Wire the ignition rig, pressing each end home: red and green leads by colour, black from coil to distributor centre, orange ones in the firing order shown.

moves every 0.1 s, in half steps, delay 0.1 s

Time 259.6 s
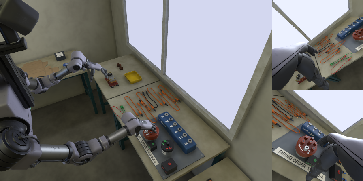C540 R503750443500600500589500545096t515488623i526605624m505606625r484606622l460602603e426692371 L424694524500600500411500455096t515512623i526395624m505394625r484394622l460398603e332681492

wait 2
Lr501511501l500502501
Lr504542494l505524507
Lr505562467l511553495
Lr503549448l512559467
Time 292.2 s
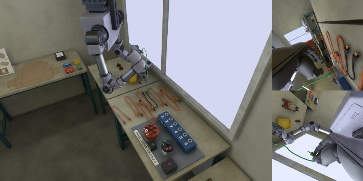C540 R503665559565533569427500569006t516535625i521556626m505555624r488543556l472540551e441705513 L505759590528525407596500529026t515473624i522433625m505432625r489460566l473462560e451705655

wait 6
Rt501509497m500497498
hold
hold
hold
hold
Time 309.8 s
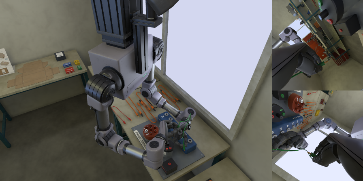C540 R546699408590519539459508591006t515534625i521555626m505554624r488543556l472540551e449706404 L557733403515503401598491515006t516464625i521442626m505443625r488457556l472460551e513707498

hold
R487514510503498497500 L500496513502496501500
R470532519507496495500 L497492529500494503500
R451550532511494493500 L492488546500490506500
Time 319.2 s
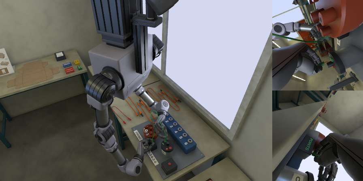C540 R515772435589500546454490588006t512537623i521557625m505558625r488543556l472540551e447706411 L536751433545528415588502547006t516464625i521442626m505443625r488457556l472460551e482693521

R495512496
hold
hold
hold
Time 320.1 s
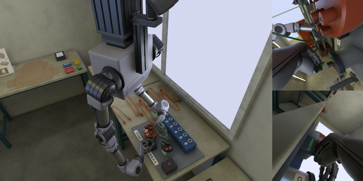C540 R515773435589500546454490588006t512537623i521557625m505558625r488543556l472540551e448706410 L535751433545528415588502547006t516464625i521442626m505443625r488457556l472460551e482693521

hold
hold
hold
L499502502503500500500
L499504504506500502500
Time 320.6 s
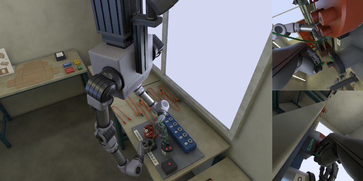C540 R515773435589500546454490588006t512537623i521557625m505558626r488543556l472540551e448706410 L535751433545528415588502547006t516464625i521442626m505443625r488457556l472460551e482693521

L499508504507500504500
L499508502506500502500
L499508502504500501500
L499508502
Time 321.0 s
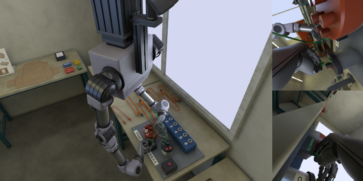C540 R515773435589500546454490588006t512537623i521557625m505558626r488543556l472540551e448706410 L535753433544532416588501547006t516464625i521442626m505443625r488457556l472460551e482693521

L499508502503500500500
L498508499
L498510499
L498510499
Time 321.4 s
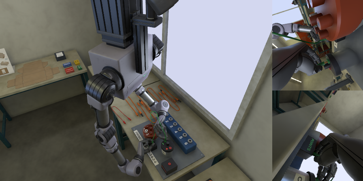C540 R515773435589500546454490588006t512537623i521557625m505558626r488543556l472540551e448706410 L535754434544534417588500547006t516464625i521442626m505443625r488457556l472460551e482693521

hold
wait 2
L499506502t502481493i499511496m500510496r500500501
L499510502t503470486i499516493m500515492l500500501
L497512500t504467483i499518492m500516491
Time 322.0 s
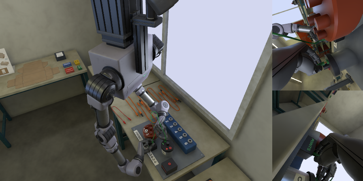C540 R515773435589500546454490588006t512537623i521557625m505558626r488543556l472540551e448706410 L535755434544533417588500547006t515463624i521442626m505443625r488457556l472460551e483694521

L498512499
L500512500r500500499l500500499
L499512502t505468484
L499514502
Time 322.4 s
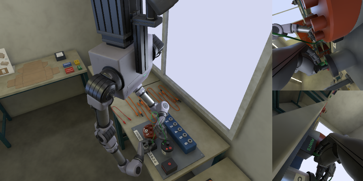C540 R515773435589500546454490588006t512537623i521557625m505558626r488543556l472540551e448706410 L535757434544533417588501547004t514462624i521443625m505443625r488457556l472460552e483694520

L499514502
L500512500
L500512500
hold
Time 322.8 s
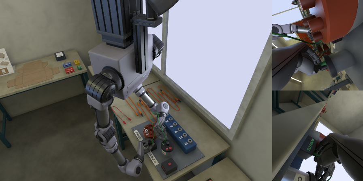C540 R515773435589500546454490588006t512537623i521557625m505558626r488543556l472540551e448706410 L535758434544533417588501547004t514462624i521443625m505443625r488457556l472460551e484694520

L499512502
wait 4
L497514500
hold
hold
hold
R496504499499500502500t503517494i499492497m500491496 L500508500502500501500t503481493i499510497m500509496
R497500500500500500500t500502500i500499500m500499500 L500502500500500500500t500498500i500501500m500501500
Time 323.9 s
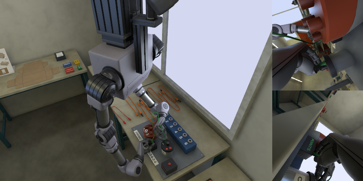C540 R515773435589500546454490588006t512537623i521557625m505558626r488543556l472540551e448706410 L535758434544532416588501547005t514462624i521443625m505443625r488457556l472460551e484694520

Rt500499500i500501500m500501500 L500500500t500501500i500499500m500499500
R497500500 L500502500
R493500496t500500499i500501499m500501499 L498502506t500500499i500499499m500499499
R482498493i500501500 L493500515
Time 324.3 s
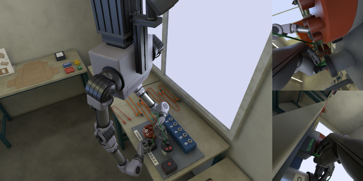C540 R515772435589500546454489588010t512534624i521559625m505559626r488543556l472540551e448706410 L535758434544532416588501547009t514465624i521441626m505441626r488457556l472460551e484695520

R471494485t500497499i500504500m500504500 L485494529t500504500i500496500m500496500
R463490482t501497500i500503500m500503500r500499504l500499503 L482490540500500503500t500504500i500497500m500497500r500501502l500501502
R463488482505498504500t502494501i501506500m500505500r500498506l500499504 L494482550499502510500t500505500i500496500m500496500r500502506l501502505
R468490485508496509500t502494501i501506500m500505500r500498507l500499505 L508474555499500520500t501503500i500498500r500503507l501503506
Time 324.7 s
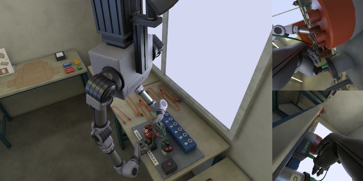C540 R509771432589500546454489588016t513532623i522562625m505563625r488542558l473539553e443705410 L533756440544533416588502547015t514468624i522438625m505438625r488458557l472460552e482692524

R466490494510496513500r500499505l500499505 L514468554495494527500r500502506l500501505
R452490504510494516500r500500504l500499504 L508468549494488532500r500500504l500500504
R429492521511494520500r500500502 L506474539492480530500r500500503
R418494540513492522500 L511478536489476528500
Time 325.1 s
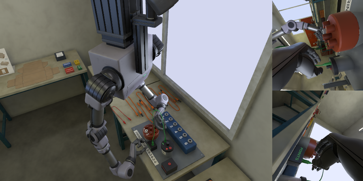C540 R500769431586506550452479585026t514527624i522567625m505567626r489540565l473538559e437704410 L534750451540539417584521551019t515470624i522436625m505436625r489460564l473462559e484688534

R411494558513492522500r500500501l500500501 L512484532489474525500
R409492567513492522500 L515486531489472525500
R410490568512494523500 L516486530490474523500
R412488569510494522500t501500500 L515486531489474522500
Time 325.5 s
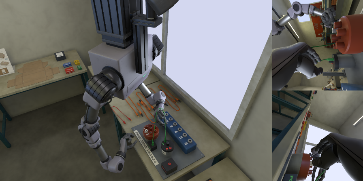C540 R482768443582515555453464580026t514526624i522568625m505567626r489540566l473538560e426699416 L538747457548541423568539563019t515470624i522436625m505436625r489460566l473462560e482684538

R415486572510494522500 L517484536487474521500l500501500
R415484575511492520500 L517480541486474522500
R418484577513492522500 L519474545483476525500r500500501
R418482580512492523500 L521470552481476526500l500501498
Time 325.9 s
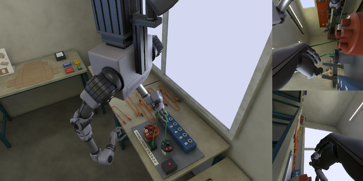C540 R465765454577523559456453576026t515526624i522568625m505567626r489540566l473538560e416692423 L540747460555544430552548571019t515470624i522436625m505436625r489460566l473462561e478682538

R425482578510494522500 L521468558478478526500m500500501
R520504504501502496500 L507498514501500498500t500501500i500499500m500499501r500499500
Ll500502497
Lm500498500l500502497
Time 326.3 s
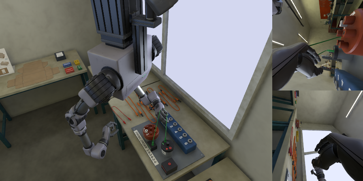C540 R456763461574526561458446573026t515526624i522568625m505568626r489540566l473538560e410687428 L542748461563548439541546579020t515471624i522436625m505436626r489460566l473462561e474680536

hold
R499502507500500500500 L497490519l500501497
L505490515l500501497
hold
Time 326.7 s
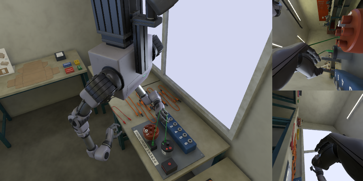C540 R458764461574526562458447574026t515526624i522568625m505568626r489540566l473538560e413689426 L542748462562548438542547578021t515471624i522435625m505435626r489460566l473462560e474680536

L501490514
L502492513l500502498
L502492510r500501500
L501492508
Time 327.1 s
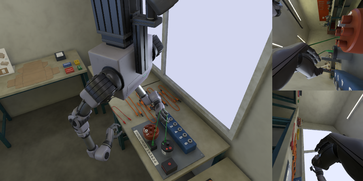C540 R458764461574526562458447574026t515526624i522568625m505568626r489540566l473538560e413689426 L542749461561548437542548577021t515471624i522435625m505435626r489459566l473462559e475681536

Lm500500499
L501492511
hold
L499492510l500500499
L493492505496504505500t501495499i500502500m500502500r500500499
L486494498t500499500i500501500m500501500r500499500l500499500
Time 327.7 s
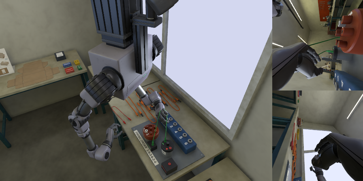C540 R458764461574526562458447573026t515526624i522568625m505568626r489540566l473538560e413689426 L542749461561548436542549577021t515471624i522435625m505435625r489460566l473463559e475681535

L478496495499508507500t500495499i500502500m500502500r500499499
L472500492502512510500t500502501i500499500m500499501r500500501
L471502491507516511500t500502501i500499500
L471506491511520512500
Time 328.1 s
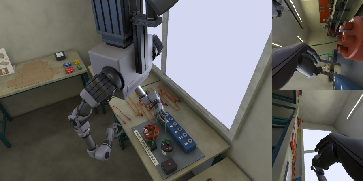C540 R458764461574526562458447573026t515526624i522568625m505568626r489540566l473538560e413689426 L538749460556551435543549576016t515468624i522437625m505437625r489460566l473462559e473680535

L470506495515524513500l500500501
L472504499518526516500
L473504503520526517500l500501501
L476502506521528518500
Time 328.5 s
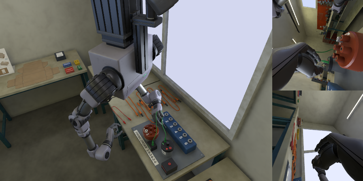C540 R458764461574526562458447573026t515526624i522568625m505568626r489540566l473538560e413690426 L531750458541562433550546573020t515470625i522436625m505436625r489460567l473462560e475679539

L480502511521528518500
L483500514521528518500
L486498517520528517500
L487496518520528517500l500499500
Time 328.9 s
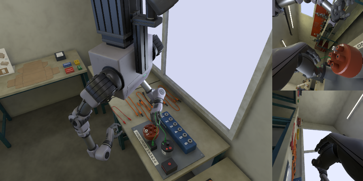C540 R458764461574526562458447573026t515526624i522568625m505568626r489540566l473538560e413689426 L526751461520576438558542570020t515470625i522436625m505436625r489460567l473463560e482679545

L489496519520528517500
L489496519521528518500
L492494519521528518500
L494494519521526518500
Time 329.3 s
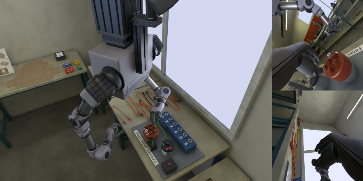C540 R458764461574526562458447573026t515526624i522568625m505568626r489540566l473538560e413689426 L522751465499585448566540563020t515470625i522436625m505436625r489460567l473462560e492681549

L494494519520526517500
L495494515517522514500l500500499
L497494513514518512500
L497494510511514509500
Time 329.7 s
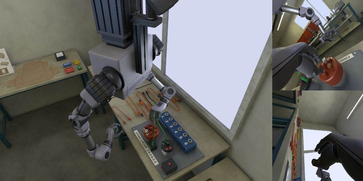C540 R458764461574526562458447573026t515526624i522568625m505568626r489540566l473538560e413689426 L520750469481590462573539556020t515470625i522436625m505436625r489460567l473462560e500684549

hold
Ll500500501
hold
hold
